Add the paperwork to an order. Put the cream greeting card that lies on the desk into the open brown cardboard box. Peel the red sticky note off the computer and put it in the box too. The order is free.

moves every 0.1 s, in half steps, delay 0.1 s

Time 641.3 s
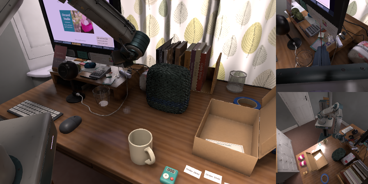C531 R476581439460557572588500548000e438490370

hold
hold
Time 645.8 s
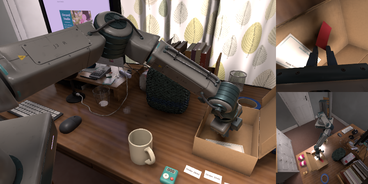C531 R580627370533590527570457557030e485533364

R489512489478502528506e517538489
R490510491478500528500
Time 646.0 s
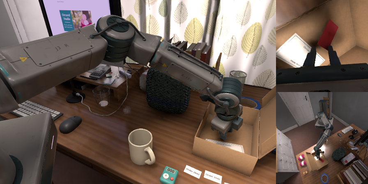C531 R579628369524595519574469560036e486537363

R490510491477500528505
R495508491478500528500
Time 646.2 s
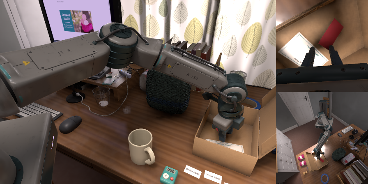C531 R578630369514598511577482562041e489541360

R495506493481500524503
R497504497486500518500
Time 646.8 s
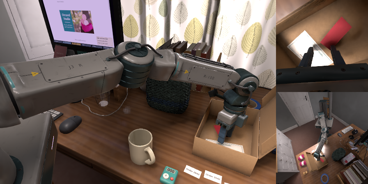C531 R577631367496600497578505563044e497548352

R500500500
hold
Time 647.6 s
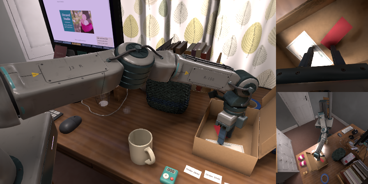C531 R577632367496600497578505563044e497549352

R500508500
R500506500
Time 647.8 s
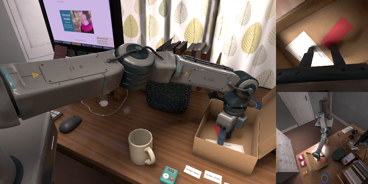C531 R577633367496600497578505563044e497549352

R500506500
R500508500
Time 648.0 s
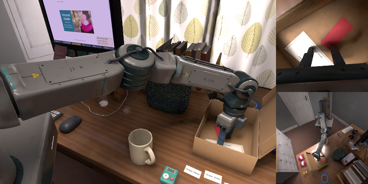C531 R577634367497600497578504563044e497549352

R500500500
hold
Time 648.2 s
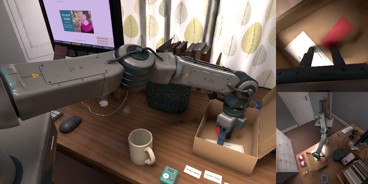C531 R577634367497600497578504563044e497549352

hold
hold
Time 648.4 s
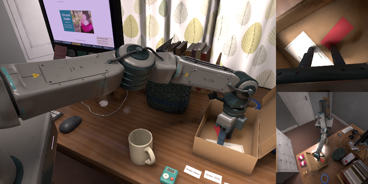C531 R577634367497600497578504563044e497549352

hold
hold
R500502500506500493500
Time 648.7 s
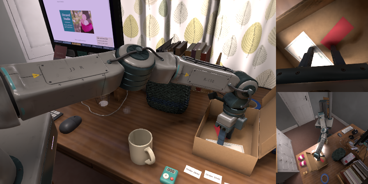C531 R577634367496600497578504563044e497549352

R500504500511500485500
R498500501517500478500
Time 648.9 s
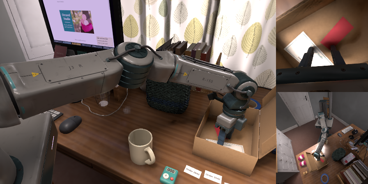C531 R577634367502600502578498563044e494547355

R496498501519500478500
R496498500519500478500
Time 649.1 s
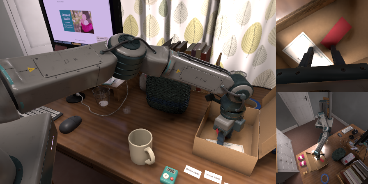C531 R577633367510599509577486562044e490542360

R497496499517500478500
R498482501511500485500e479468517
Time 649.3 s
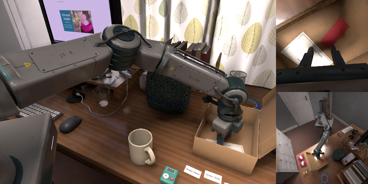C531 R577632367519597515576476561044e487537362

R498462501505500492500e482470514
R500432500503500492500e479454512
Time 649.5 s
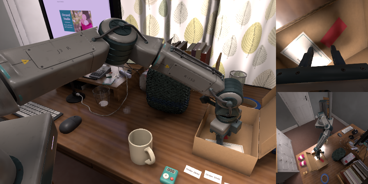C531 R577629367522596517575472560044e485534364

R498410501506500489500e473434513
R495396498510500481500e461420515
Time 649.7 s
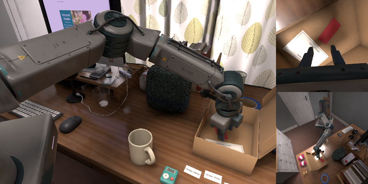C531 R576619367526595520573468560044e482527365

R492394495511500474540
R484396493514500471540
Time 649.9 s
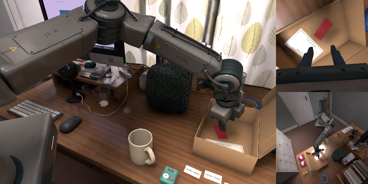C531 R576608367534591524570458558058e477518367

R482404492514500471540e445420506
R481424490511500474526
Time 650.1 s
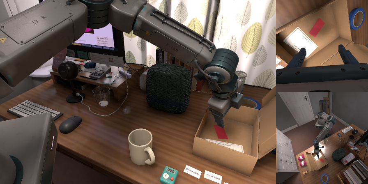C531 R574597366544585529565448555098e471508367

R484446493509500479500
R492470495506500489500
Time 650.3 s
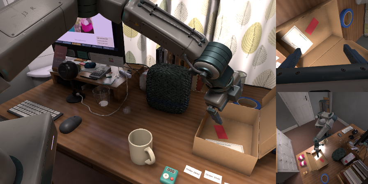C531 R572591365551580532560441553110e467503367

R497490497
hold
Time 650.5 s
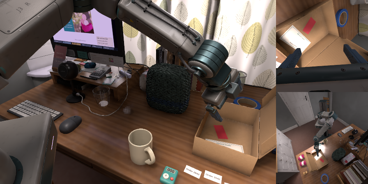C531 R571589364552579533559439553110e466502367

hold
hold
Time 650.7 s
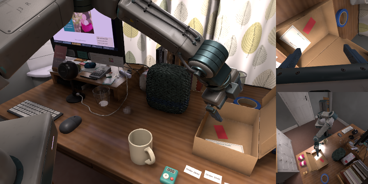C531 R571589365552579533559439553110e466502367

hold
hold
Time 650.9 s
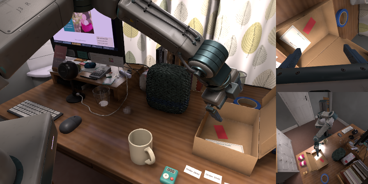C531 R571589365552579533559439553110e467502367

hold
hold
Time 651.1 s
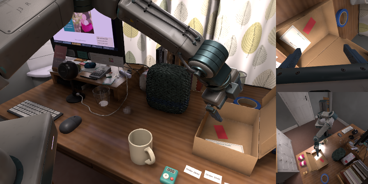C531 R571589365552579533559439553110e467502367

hold
hold
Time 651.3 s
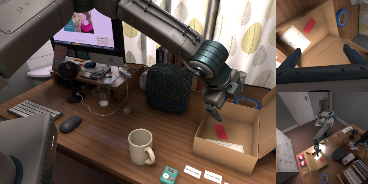C531 R571589365552579533559439553110e467502367

done
